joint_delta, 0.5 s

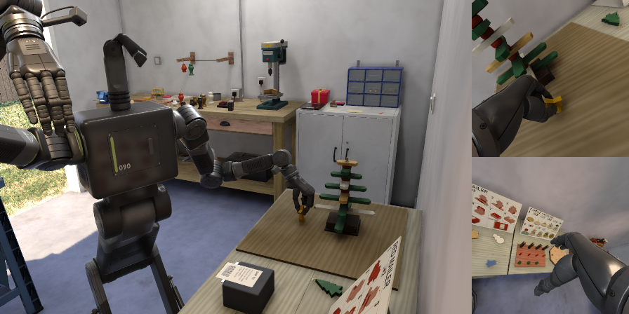R joints 123 45 -66 86 -95 111 -141, 438 -262 603, 0 0 -100, 100 0 0, 96, tips 15 -12 123, 21 106 124, 4 106 125, -13 107 122, -28 104 102. L joints -25 24 57 107 54 -75 -14, 221 575 55, 5 -13 -99, -92 -39 1, 0, tips 15 -37 124, 16 -58 125, 7 -44 72, -10 -40 63, -21 -39 57. Torso joints 356. Base. Camera 1117 -381 739, -77 55 -33, 60 80 -4

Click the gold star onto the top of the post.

L533527482574413445650501t501487495i502514495m500500495r500500495l500499496
